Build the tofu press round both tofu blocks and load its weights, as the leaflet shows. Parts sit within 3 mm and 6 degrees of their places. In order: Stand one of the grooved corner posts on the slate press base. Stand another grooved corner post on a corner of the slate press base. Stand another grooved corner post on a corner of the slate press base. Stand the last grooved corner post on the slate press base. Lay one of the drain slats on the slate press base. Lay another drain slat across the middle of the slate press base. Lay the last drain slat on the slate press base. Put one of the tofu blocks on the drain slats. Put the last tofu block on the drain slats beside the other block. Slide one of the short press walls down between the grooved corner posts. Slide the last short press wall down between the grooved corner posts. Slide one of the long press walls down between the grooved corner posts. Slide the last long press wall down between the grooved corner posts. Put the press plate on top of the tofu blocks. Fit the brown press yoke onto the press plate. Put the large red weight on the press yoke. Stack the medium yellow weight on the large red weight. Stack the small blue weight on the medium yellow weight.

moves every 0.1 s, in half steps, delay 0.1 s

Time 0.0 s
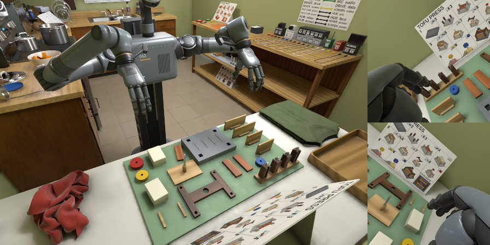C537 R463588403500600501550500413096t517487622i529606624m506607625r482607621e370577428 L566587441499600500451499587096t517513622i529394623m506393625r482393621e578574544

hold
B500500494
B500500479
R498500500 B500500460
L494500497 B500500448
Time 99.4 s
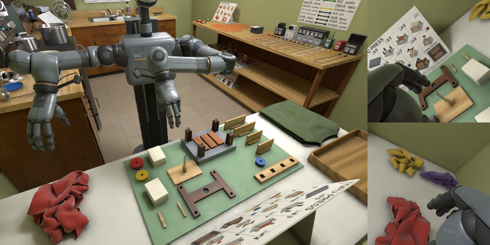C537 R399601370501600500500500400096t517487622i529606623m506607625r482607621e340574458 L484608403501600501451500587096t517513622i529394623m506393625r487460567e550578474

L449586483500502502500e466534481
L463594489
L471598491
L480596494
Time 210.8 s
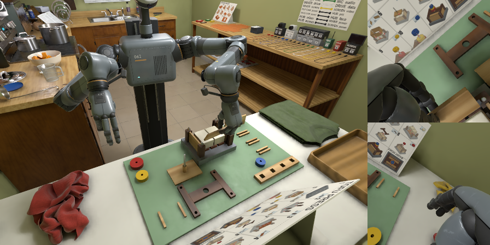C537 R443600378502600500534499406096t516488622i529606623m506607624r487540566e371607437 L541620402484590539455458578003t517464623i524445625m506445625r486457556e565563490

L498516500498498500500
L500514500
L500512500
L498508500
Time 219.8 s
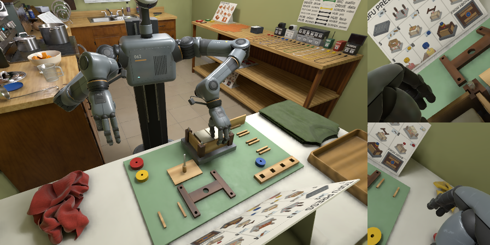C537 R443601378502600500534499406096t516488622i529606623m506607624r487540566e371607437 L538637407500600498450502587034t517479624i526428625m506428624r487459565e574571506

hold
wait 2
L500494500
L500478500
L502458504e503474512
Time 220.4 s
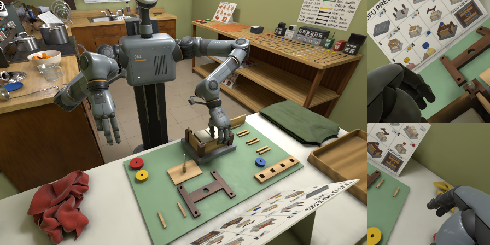C537 R444601378502600500534499406096t516488622i529606623m506607624r487540566e371607437 L538636407500600498450502587035t517479623i526428625m506428624r487460567e574570506

L512436519
L527426537
L545442560502502500500
L557466577
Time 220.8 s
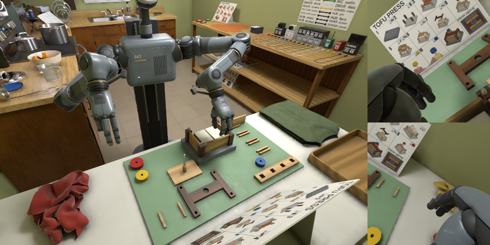C537 R443601377502600500534499406096t516488622i529606623m506607624r487540566e371607437 L541624411500600498450502587035t517479623i526428625m506428624r487460567e575564513

L561492586
L560508590502500500500
L556522589
L552530589504500500500
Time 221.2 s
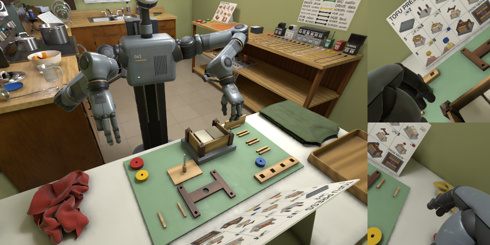C537 R444600378502600500534499406096t516488622i529606623m506607624r487540566e371607437 L554621429500600498451501587035t517479623i526428625m506428624r487460567e576559536

L550538589
L545540580
L531532557
L519524536502502500500
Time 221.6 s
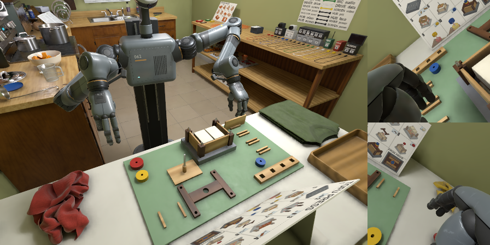C537 R444600378502600500534499406096t516488622i529606623m506607624r487540566e371607437 L565628448500600500451500587035t517479623i526428625m506428624r487460567e570554556

L514520523
L512518521e489484511
L512518523e485474507
L512520525e486476503
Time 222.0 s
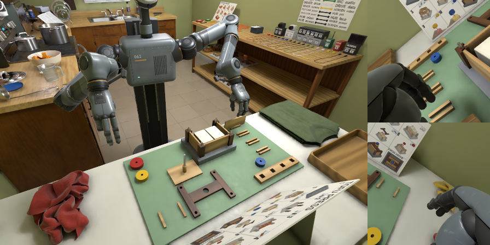C537 R444601377502600500534499406096t516488622i529606623m506607624r487540566e371607437 L569633455500600500452500588035t517479623i526428625m506428624r487460567e566550561

L508526521e492486501
L507526515
L503518508
hold
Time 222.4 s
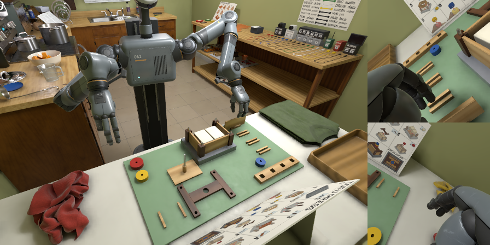C537 R443601378502600500534499406096t516488622i529606623m506607624r487540566e371607437 L570638459500600500452500588035t517479623i526428625m506428624r487460567e565548561

hold
hold
hold
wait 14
L502510500t500495500i500505500m500504500
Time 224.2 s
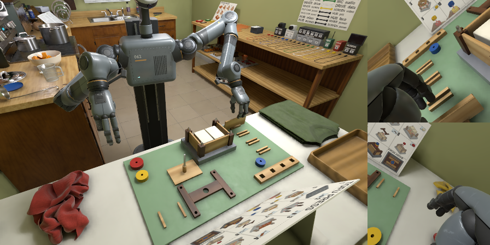C537 R444601378502600500534499406096t516488622i529606623m506607624r487540566e371607437 L570639460500600500452500588035t517479623i526428625m506428624r487460567e565548561

L502520500
L500524500t500495500i500505500m500504500
L500524500t500496500i500505500m500505500
L500520500t500497500i500505500
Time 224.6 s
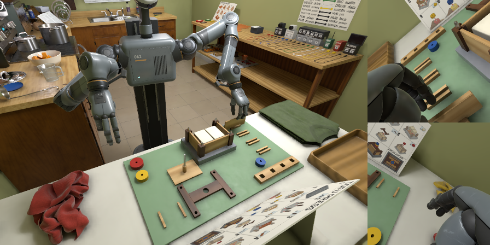C537 R444601378502600500534499406096t516488622i529606623m506607624r487540566e371607437 L571643460500600500452499588025t517474623i525433625m506432624r487460567e567550559

L500514500t500497500i500505500m500505500
L500510500t500497500i500505500m500505500
L500506500t500496500i500505500m500505500
Lt500496500i500505500m500505500
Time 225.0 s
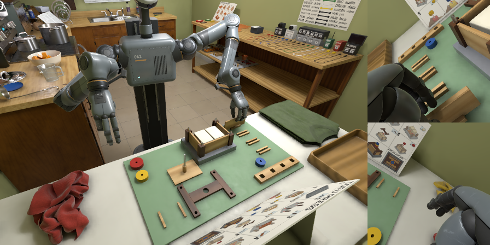C537 R443600378502600500534499406096t516488622i529606623m506607624r487540566e371607437 L571646460500600500452499588017t517471623i525438625m506438624r487460567e568551559

Lt500496500i499505500m500505500
Lt500496500i499505500m500505500
Lt500496500i499506500m500505500
Lt500501500i500501500m500505500
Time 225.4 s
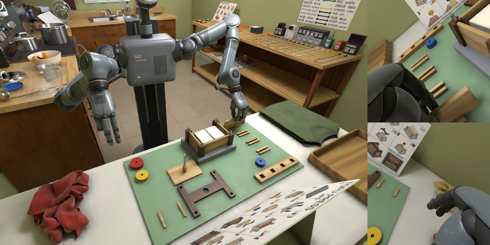C537 R443601378502600500534499406096t516488622i529606623m506607624r487540566e371607437 L571646459500600500452500588006t517467624i524444625m506444625r487460567e568551558

Lt500495499i500503499m500502499
Lt501487496i500506497m500504497r500500498
Lt502479493i499509496m500506496r500500497
Lt502480493i499510496m500508496
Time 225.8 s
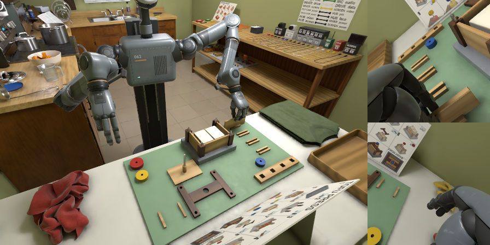C537 R444601378502600500534499406096t516488622i529606623m506607624r487540566e371607437 L571646459500600500452500588004t517466624i524446625m506445624r487459566e568551558

Lt502480493i499511496m500509496r500500497
Lr500500497
hold
Lr500500497
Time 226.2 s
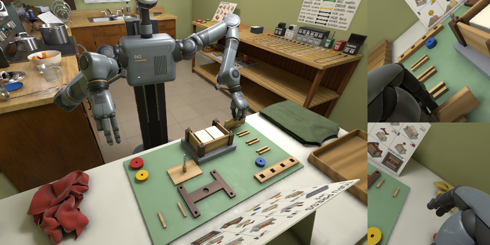C537 R444601378502600500534499406096t516488622i529606623m506607624r487540566e371607437 L571646459500600500452500588003t517465623i524446625m506446625r487459562e568551558

hold
hold
L500498500t503480493r500499497
L500484500
L498464500
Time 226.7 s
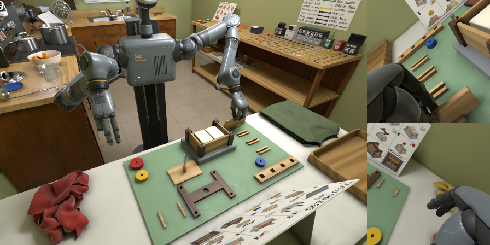C537 R444601378502600500534499406096t516488622i529606623m506607624r487540566e371607437 L571645459500600500452500588003t517465624i524446625m506446625r487459557e568551559

L498444496
L497432488502498500500r500499499
L491422471506498503500
L484420452510500505500
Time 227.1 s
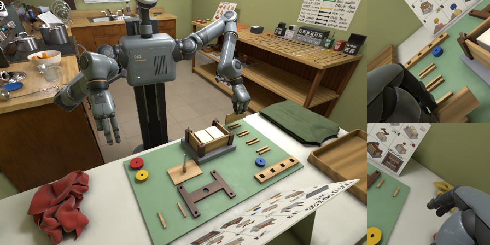C537 R443600378502600500534499406096t516488622i529606623m506607624r487540566e371607437 L570631456499600502451498587003t517465623i524446625m506446625r486458556e565547561

L475428440516500505500
L462438432517500508500
L450448427519500510500
L440458428519500508500
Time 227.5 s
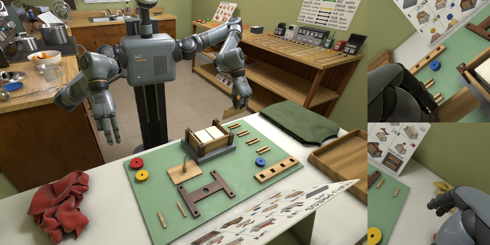C537 R444600378502600500534499406096t516488622i529606623m506607624r487540566e371607437 L562617442493599514452484586003t517465623i524445625m506446625r486458556e574557546

L427470435521500508500
L421480443521498508500
L414490450521500508500
L409502460519500508500
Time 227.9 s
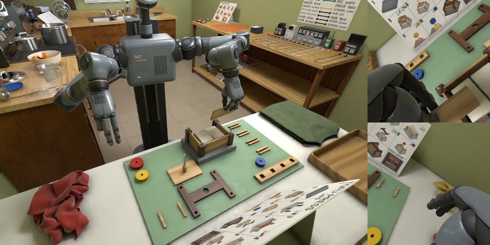C537 R444601378502600500534499406096t516488622i529606623m506607624r487540566e371607437 L544612430487594530453467582003t517465623i524445625m506446625r486458556e577568519

L414518472517500508500
L425530483513500507500e482514436
L450534494508500505500e487510463
L478528498504500502500
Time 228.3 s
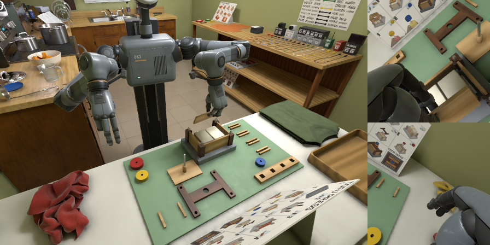C537 R443601377502600500534499406096t516488622i529606623m506607624r487540566e371607437 L528617426483590540455457578003t517465623i524445625m506446625r486458556e573572505

L492518501
hold
hold
hold
hold
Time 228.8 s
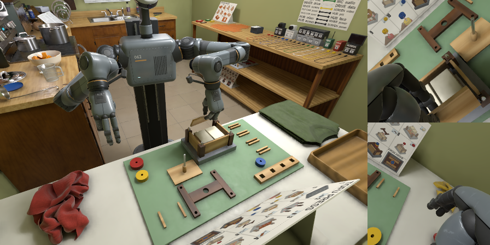C537 R444601378502600500534499406096t516488622i529606623m506607624r487540566e371607437 L527619426482590541455456578003t517465623i524445625m506446625r486458556e573573504

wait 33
L500506500498500500500
L500514500498502502500
L500516500498502502500
L500514498
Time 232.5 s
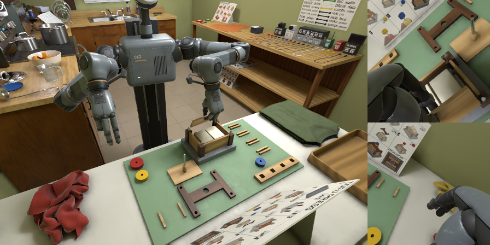C537 R443601378502600500534499406096t516488622i529606623m506607624r487540566e371607437 L527622426482590540456456579003t517465623i524445625m506446625r486458556e573574505

L500510500t504481493i499512495m500509495
L500508500
L500506500
L500506498498498500500
